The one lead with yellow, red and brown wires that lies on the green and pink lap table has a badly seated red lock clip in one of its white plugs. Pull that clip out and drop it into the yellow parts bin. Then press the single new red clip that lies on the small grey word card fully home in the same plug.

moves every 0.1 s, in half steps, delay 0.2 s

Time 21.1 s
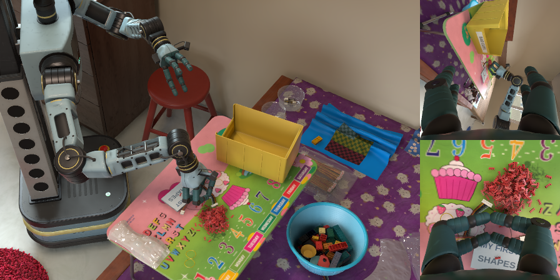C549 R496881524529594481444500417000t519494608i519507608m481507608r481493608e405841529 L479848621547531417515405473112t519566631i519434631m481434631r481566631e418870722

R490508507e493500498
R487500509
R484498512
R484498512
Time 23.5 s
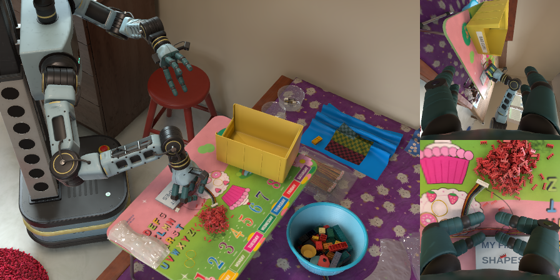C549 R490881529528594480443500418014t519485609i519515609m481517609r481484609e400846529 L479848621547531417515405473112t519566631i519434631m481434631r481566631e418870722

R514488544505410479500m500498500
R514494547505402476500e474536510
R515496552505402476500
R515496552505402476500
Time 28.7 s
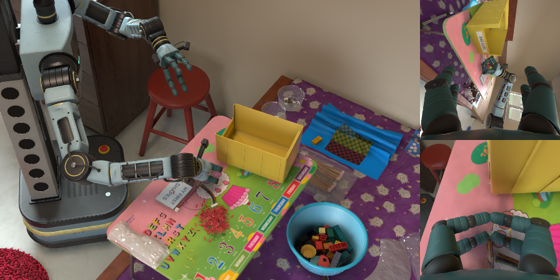C549 R499882555530577557588500453000t519494608i519507609m481509609r481491610e407852534 L479848621547531417515405473112t519566631i519434631m481434631r481566631e418870722

R507490499500508500500
R513488496500512500500
R517492495500514500500
R519494494500518500500
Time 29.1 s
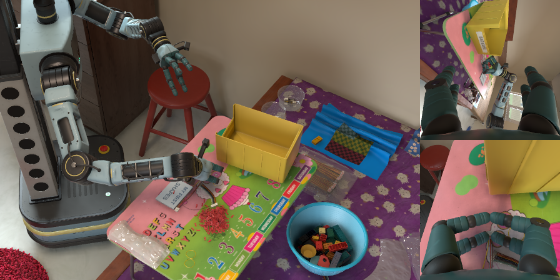C549 R500881555532577556587500450000t519494608i519507609m481509610r481491610e407852534 L479848621547531417515405473112t519566631i519434631m481434631r481566631e418870722

R520496492500518497500
R519496494500518497500
R519496494499518499500
R519494494500518500500
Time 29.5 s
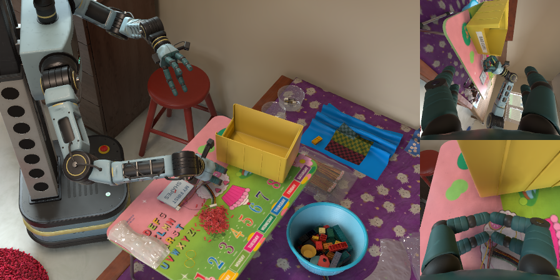C549 R503880553537577552581500442000t519494608i519507609m481509610r481491610e408852534 L479848621547531417515405473112t519566631i519434631m481434631r481566631e418870722

R519494494500516500500
hold
R506498500
R499498501499502499500
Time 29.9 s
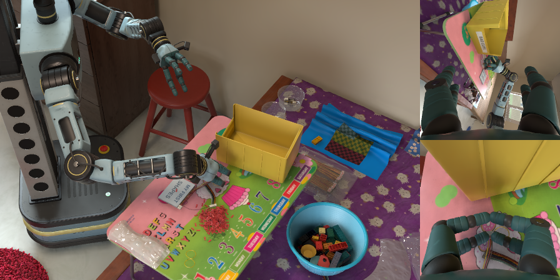C549 R507880552542577548575500433000t519494608i519507609m481509610r481491610e409852534 L479848621547531417515405473112t519566631i519434631m481434631r481566631e418870722

R499498501
hold
hold
hold
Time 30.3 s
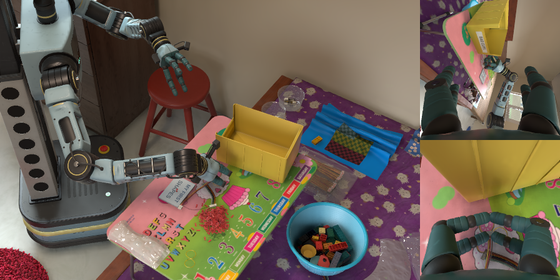C549 R508880552543577547574500433000t519494608i519507609m481509610r481491610e409852534 L479848621547531417515405473112t519566631i519434631m481434631r481566631e418870722

hold
hold
hold
hold
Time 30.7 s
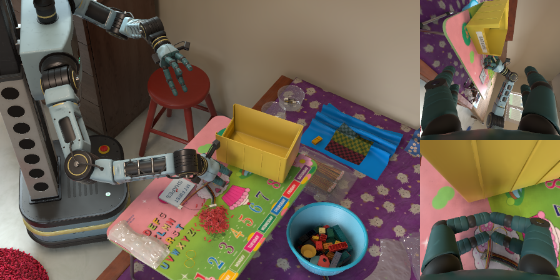C549 R508880551543577547574500433000t519494608i519507609m481509610r481491610e409852534 L479848621547531417515405473112t519566631i519434631m481434631r481566631e418870722

hold
hold
hold
hold
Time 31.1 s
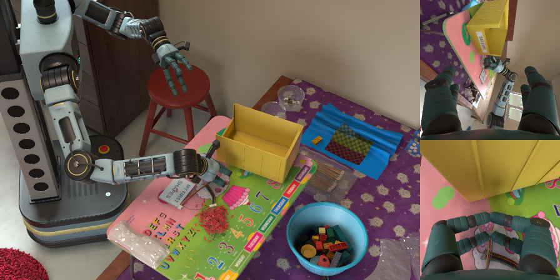C549 R508880551543577547574500433000t519494608i519507609m481509610r481491610e409852534 L479848621547531417515405473112t519566631i519434631m481434631r481566631e418870722

hold
hold
hold
hold
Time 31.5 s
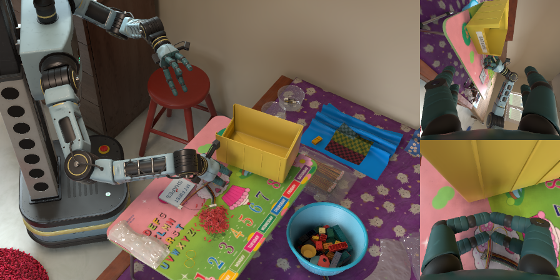C549 R508880552543577547574500433000t519494608i519507609m481509610r481491610e409852534 L479848621547531417515405473112t519566631i519434631m481434631r481566631e418870722

hold
hold
hold
R492480497501498499500
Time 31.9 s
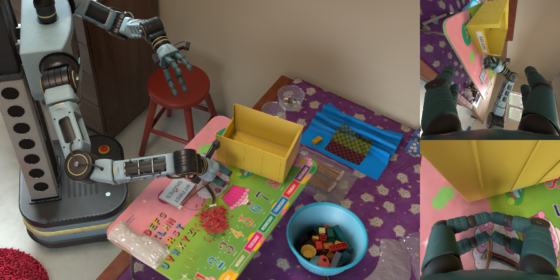C549 R508880551543577547574500433000t519494608i519507609m481509610r481491610e409852534 L479848621547531417515405473112t519566631i519434631m481434631r481566631e418870722

R486458491503496497500
R481432485504492496500
R480416481506490495500
R478404482506490495500
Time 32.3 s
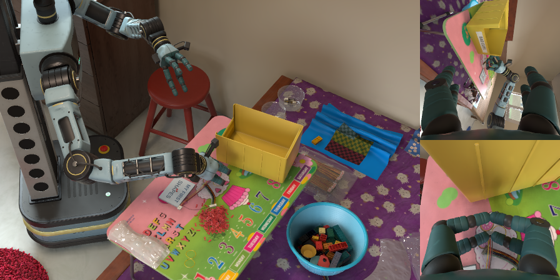C549 R506874550543575549575500434000t519494608i519507609m481509610r481491610e408850533 L479848621547531417515405473112t519566631i519434631m481434631r481566631e418870722

R478400485509492495500e502464487
R479396489510494493500
R480396494512494492500
R479396503513494491500
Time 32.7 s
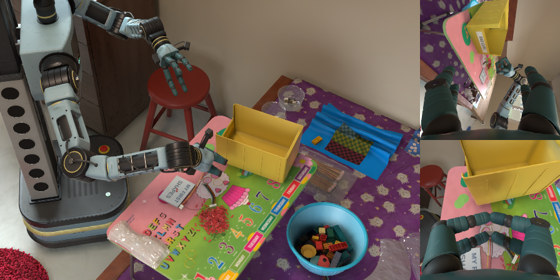C549 R503857547543571555579500438000t519494608i519507609m481509610r481491610e408844531 L479848621547531417515405473112t519566631i519434631m481434631r481566631e418870722

R473404514513494491500
R462426538510488493500
R451452562504482496500
R443478580501478499500
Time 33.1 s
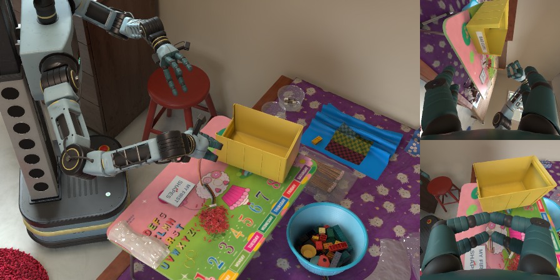C549 R499841548545565561580500441000t519494608i519507609m481509610r481491610e409841530 L479848621547531417515405473112t519566631i519434631m481434631r481566631e418870722

R441496587500478500500
R452516590497480503500
R468534589496482504500
R492554583493486507500
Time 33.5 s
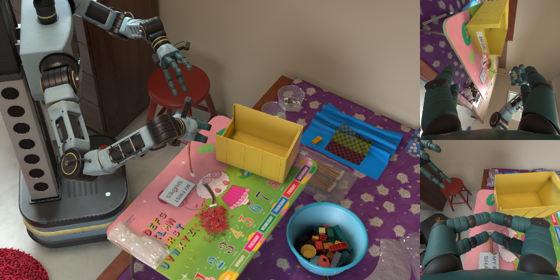C549 R489838563538565566587499451000t519494608i519507609m481509610r481491610e407848532 L479848621547531417515405473112t519566631i519434631m481434631r481566631e418870722

R511568574490492507500
R523576569490496507500e507496502
R526580566488498505500
R524584562490498504500
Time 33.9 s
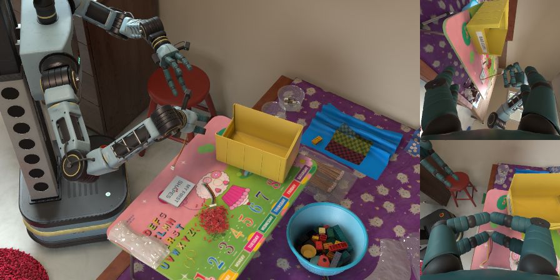C549 R490849577531570565590500457000t519494608i519507609m481509610r481491610e408849533 L479848621547531417515405473112t519566631i519434631m481434631r481566631e418870722

R525586556490500504500
R521590549491500502500t500501500
R518590540
R511582533496500501500
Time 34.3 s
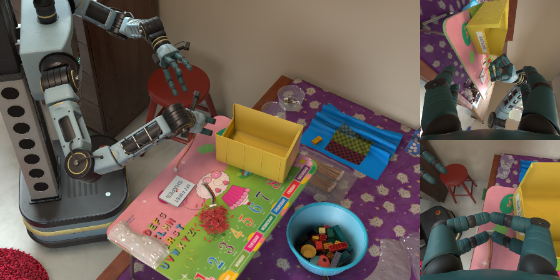C549 R495864587528575560591500457000t519494608i519507609m481509610r481491610e411850534 L479848621547531417515405473112t519566631i519434631m481434631r481566631e418870722

R509572527
R508556520
R505542514497502500500
hold
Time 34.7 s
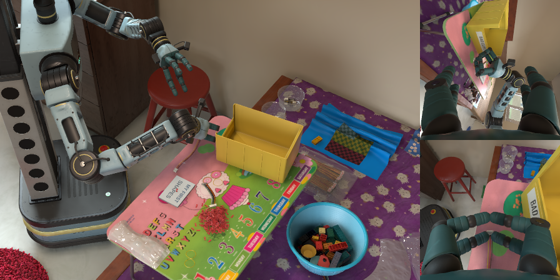C549 R497876591527576559591501458000t519494609i519507609m481509610r481491610e411854536 L479848621547531417515405473112t519566631i519434631m481434631r481566631e418870722

R498510504
hold
hold
hold
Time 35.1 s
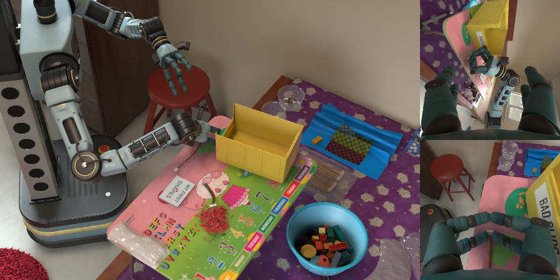C549 R497880593528576558590500457000t519494609i519507609m481509610r481491610e411856537 L479848621547531417515405473112t519566631i519434631m481434631r481566631e418870722

hold
hold
hold
hold
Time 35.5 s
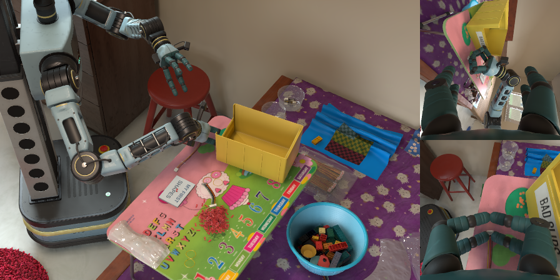C549 R497880593528576558590500457000t519494609i519507609m481509610r481491610e411856537 L479848621547531417515405473112t519566631i519434631m481434631r481566631e418870722

hold
hold
hold
hold
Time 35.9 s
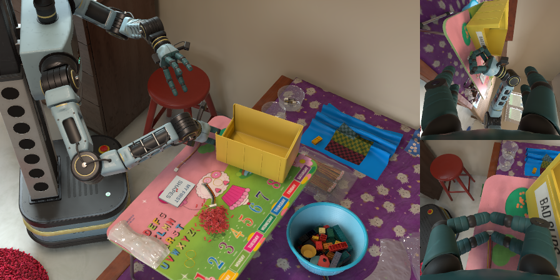C549 R497880592528577558590500457000t519494609i519507609m481509610r481491610e411856537 L479848621547531417515405473112t519566631i519434631m481434631r481566631e418870722

hold
hold
hold
hold
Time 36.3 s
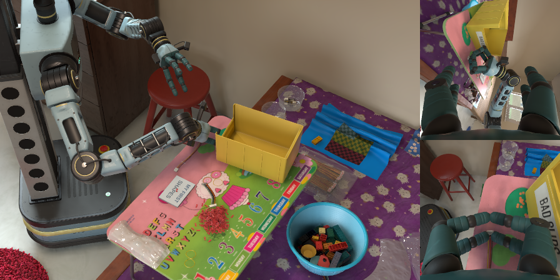C549 R497880592528577558590500457000t519494609i519507609m481509610r481491610e411856537 L479848621547531417515405473112t519566631i519434631m481434631r481566631e418870722

hold
hold
hold
hold
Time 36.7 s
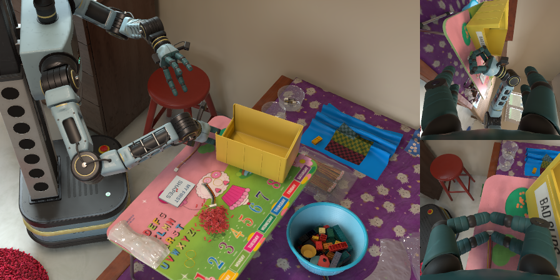C549 R497880592528577558590500457000t519494609i519507609m481509610r481491610e411856537 L479848621547531417515405473112t519566631i519434631m481434631r481566631e418870722

hold
hold
R499502501
R499504501
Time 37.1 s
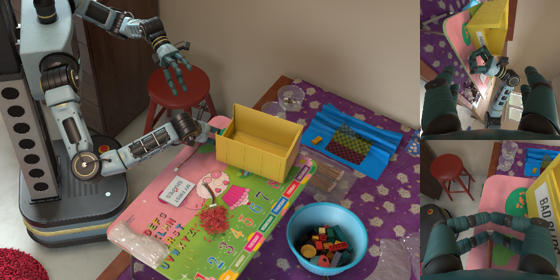C549 R497880592528577558590500457000t519494609i519507609m481509610r481491610e411856537 L479848621547531417515405473112t519566631i519434631m481434631r481566631e418870722

R499506501
R499506501
hold
hold
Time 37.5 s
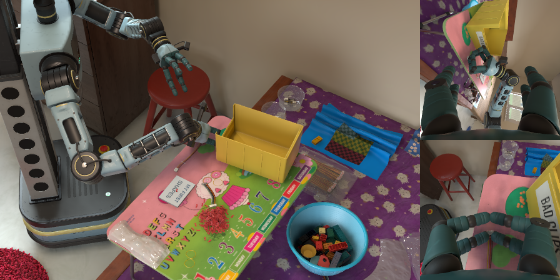C549 R498881593528576558590500457000t519494609i519507609m481509610r481491610e411857538 L479848621547531417515405473112t519566631i519434631m481434631r481566631e418870722

hold
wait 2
Rt500498500i500501500m500499499r500501499
Rt500494500i500505500m500503499r500497499
Rt500492500i500508500m500506499r500494499
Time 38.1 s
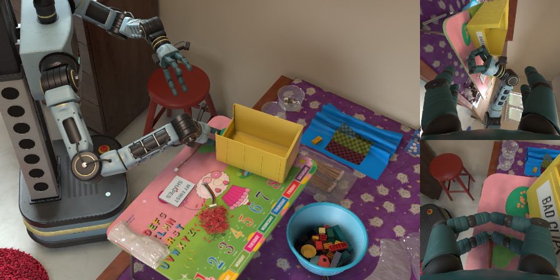C549 R498882593528577558590500457000t519493609i519507609m481509610r481491610e411857538 L479848621547531417515405473112t519566631i519434631m481434631r481566631e418870722

Rm500506500r500494500
Rt500496500
hold
hold
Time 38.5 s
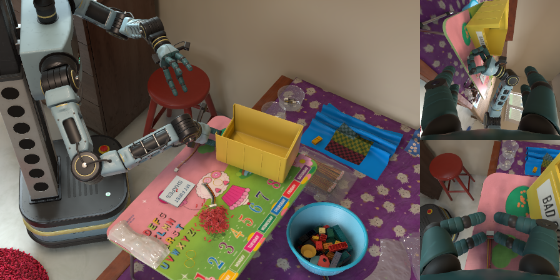C549 R498882592528577558590500457011t519486609i519514609m481514609r481486609e411857538 L479848621547531417515405473112t519566631i519434631m481434631r481566631e418870722

hold
hold
hold
hold
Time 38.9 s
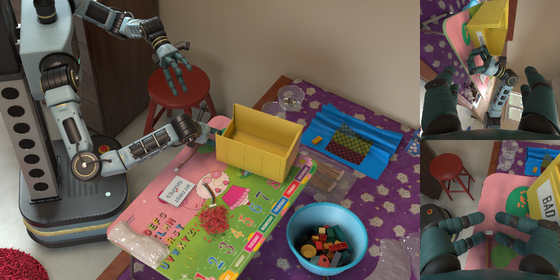C549 R498882593528577558590500457014t519485609i519515609m481515609r481485609e411857538 L479848621547531417515405473112t519566631i519434631m481434631r481566631e418870722

hold
hold
hold
hold
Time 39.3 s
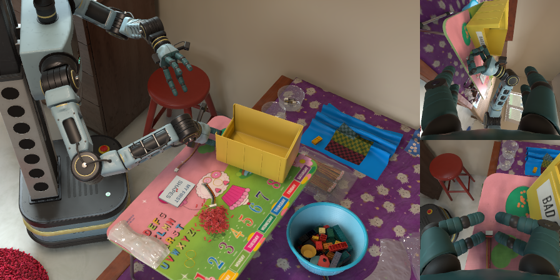C549 R498882593528576558590500457014t519485609i519515609m481515609r481485609e411857538 L479848621547531417515405473112t519566631i519434631m481434631r481566631e418870722

hold
hold
hold
hold
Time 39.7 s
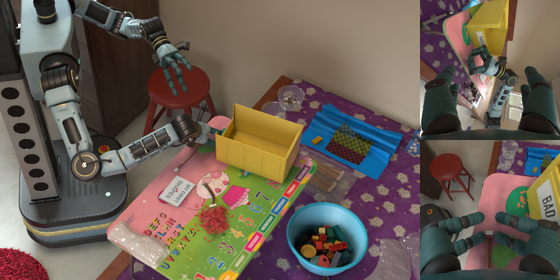C549 R498882593528576558590500457014t519485609i519515609m481515609r481485609e411857538 L479848621547531417515405473112t519566631i519434631m481434631r481566631e418870722

hold
hold
hold
hold
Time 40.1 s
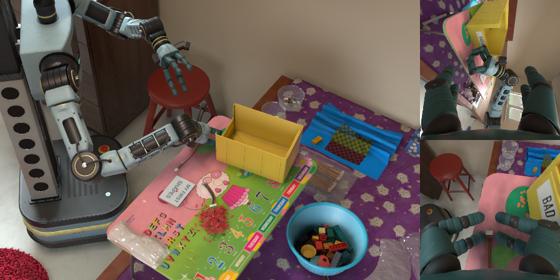C549 R498882593528576558590500457014t519485609i519515609m481515609r481485609e411857538 L479848621547531417515405473112t519566631i519434631m481434631r481566631e418870722

hold
hold
hold
hold
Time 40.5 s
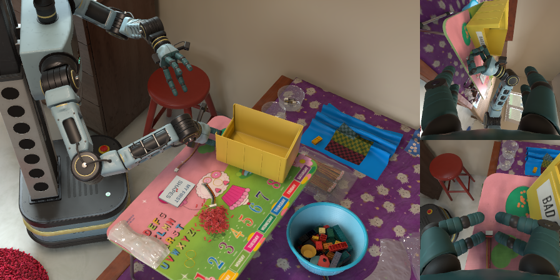C549 R498882593528576558590500457014t519485609i519515609m481515609r481485609e411857538 L479848621547531417515405473112t519566631i519434631m481434631r481566631e418870722

hold
hold
hold
hold
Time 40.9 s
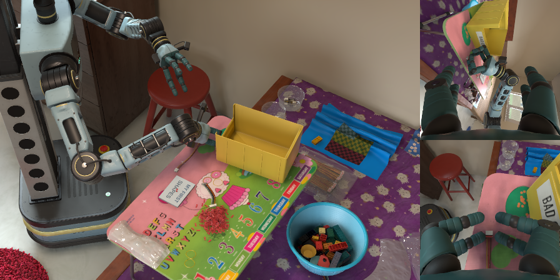C549 R498882593528576558590500457014t519485609i519515609m481515609r481485609e411857538 L479848621547531417515405473112t519566631i519434631m481434631r481566631e418870722

hold
hold
hold
hold
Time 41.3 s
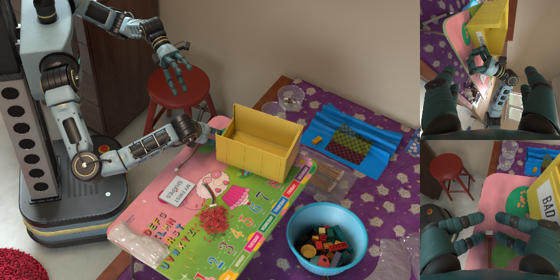C549 R498882593528576558590500457014t519485609i519515609m481515609r481485609e411857538 L479848621547531417515405473112t519566631i519434631m481434631r481566631e418870722

hold
hold
hold
hold
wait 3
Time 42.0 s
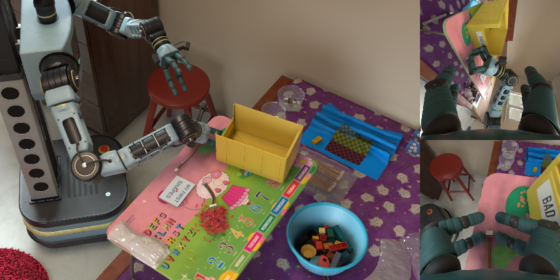C549 R498882593528576558590500457014t519485609i519515609m481515609r481485609e411857538 L479848621547531417515405473112t519566631i519434631m481434631r481566631e418870722

hold
hold
hold
hold
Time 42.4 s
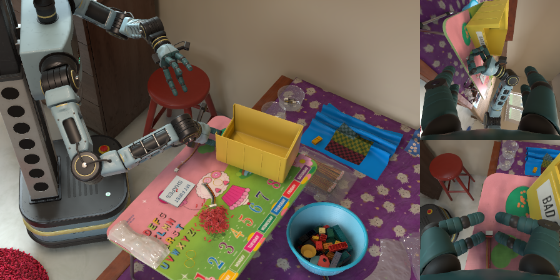C549 R498882593528576558590500457014t519485609i519515609m481515609r481485609e411857538 L479848621547531417515405473112t519566631i519434631m481434631r481566631e418870722

hold
R496488498510500493500 L515508481
R494480497522502488500 L534518460
R493480493535502484500 L554526434
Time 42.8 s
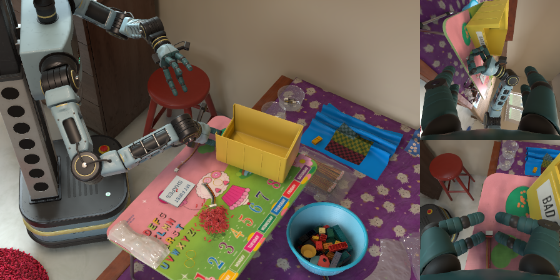C549 R498882593528576558590500457014t519485609i519515609m481515609r481485609e411857538 L479848621547531417515405473112t519566631i519434631m481434631r481566631e418870722

R493486490542504480500 L567532422
R492492488545504478500 L571534418
R491494490546506476500 L570534419503500500500
R492496491540504479500 L562530426
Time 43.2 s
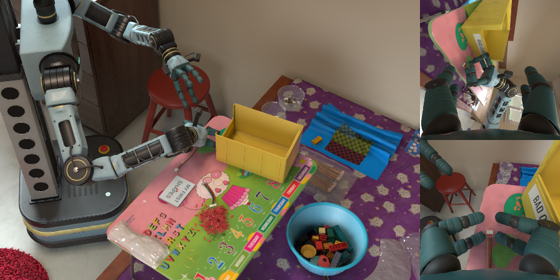C549 R497878591537556574589500455014t519485609i519515609m481515609r481485609e403863539 L491854607546531417515405473112t519566631i519434631m481434631r481566631e423865710

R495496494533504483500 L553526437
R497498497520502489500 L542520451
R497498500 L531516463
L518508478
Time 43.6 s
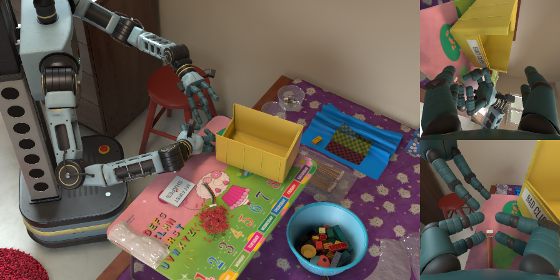C549 R496877590544537582588500453014t519485609i519515609m481515609r481485609e397871543 L501858596545532417516405472112t519566631i519434631m481434631r481566631e426859700

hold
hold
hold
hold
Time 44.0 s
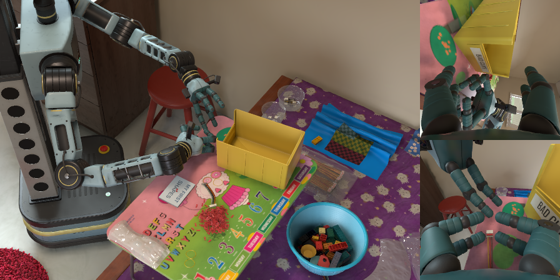C549 R496877590544534583588500453014t519485609i519515609m481515609r481485609e396872545 L504860592546532417515405472112t519566631i519434631m481434631r481566631e427855693

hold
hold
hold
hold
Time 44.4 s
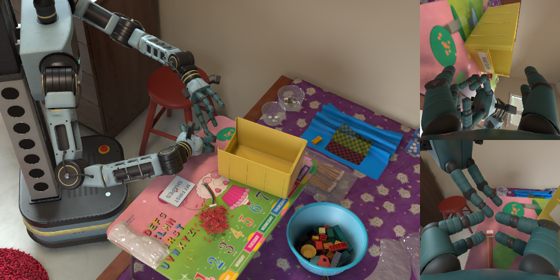C549 R496877590544534583588500453014t519485609i519515609m481515609r481485609e396872545 L504860592546532417515405472112t519566631i519434631m481434631r481566631e427855693

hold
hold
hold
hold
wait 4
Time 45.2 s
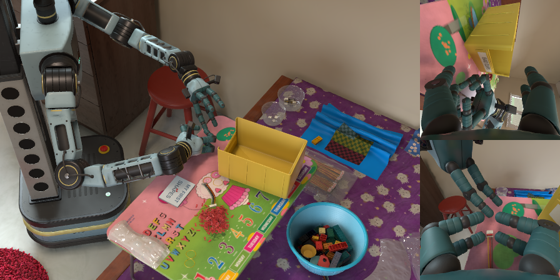C549 R496877590544534583588500453014t519485609i519515609m481515609r481485609e396872545 L504860592546532417515405472112t519566631i519434631m481434631r481566631e427855693

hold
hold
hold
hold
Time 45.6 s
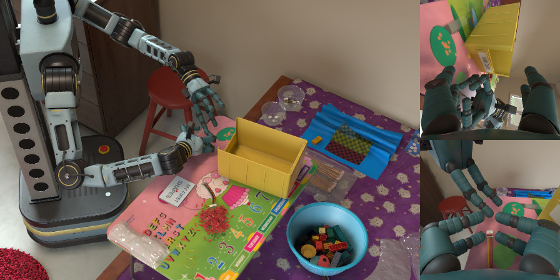C549 R496877590544534583588500453014t519485609i519515609m481515609r481485609e396872545 L504860592546532417515405472112t519566631i519434631m481434631r481566631e427855693

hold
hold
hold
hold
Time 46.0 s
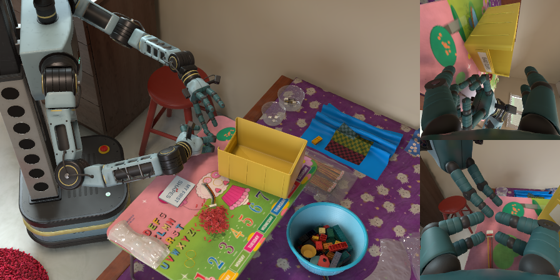C549 R496877590544534583588500453014t519485609i519515609m481515609r481485609e396872545 L504860592546532417515405472112t519566631i519434631m481434631r481566631e427855693

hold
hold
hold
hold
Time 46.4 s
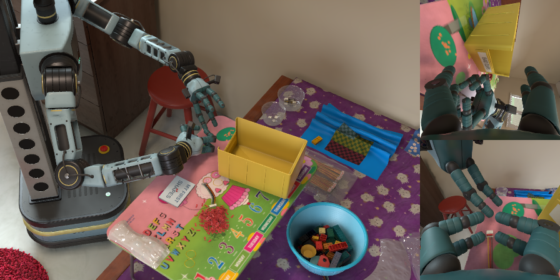C549 R496877590544534583588500453014t519485609i519515609m481515609r481485609e396872545 L504860592546532417515405472112t519566631i519434631m481434631r481566631e427855693

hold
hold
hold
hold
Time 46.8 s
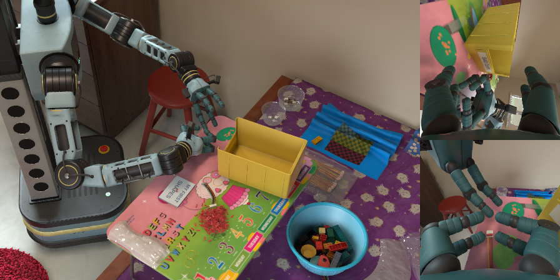C549 R496877590544534583588500453014t519485609i519515609m481515609r481485609e396872545 L504860592546532417515405472112t519566631i519434631m481434631r481566631e427855693

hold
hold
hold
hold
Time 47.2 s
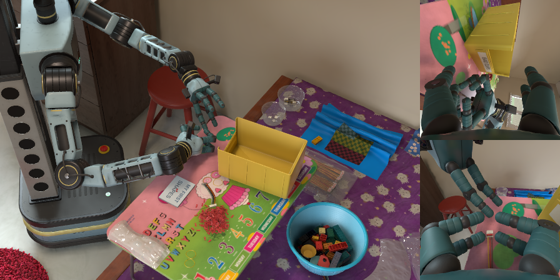C549 R496877590544534583588500453014t519485609i519515609m481515609r481485609e396872545 L504860592546532417515405472112t519566631i519434631m481434631r481566631e427855693

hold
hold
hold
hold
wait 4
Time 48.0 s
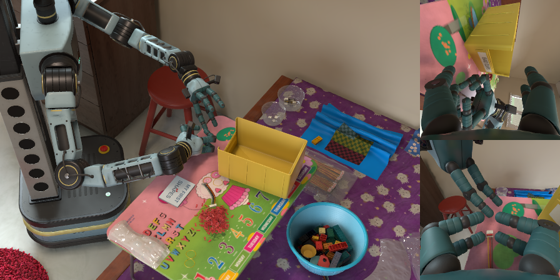C549 R496877590544534583588500453014t519485609i519515609m481515609r481485609e396872545 L504860592546532417515405472112t519566631i519434631m481434631r481566631e427855693

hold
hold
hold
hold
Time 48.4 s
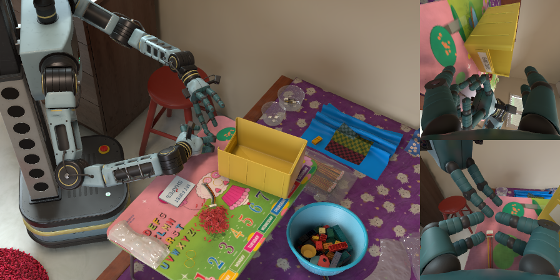C549 R496877590544534583588500453014t519485609i519515609m481515609r481485609e396872545 L504860592546532417515405472112t519566631i519434631m481434631r481566631e427855693

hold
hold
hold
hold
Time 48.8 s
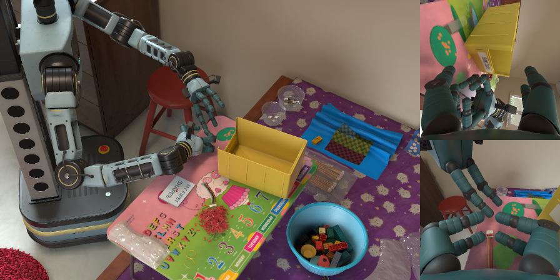C549 R496877590544534583588500453014t519485609i519515609m481515609r481485609e396872545 L504860592546532417515405472112t519566631i519434631m481434631r481566631e427855693

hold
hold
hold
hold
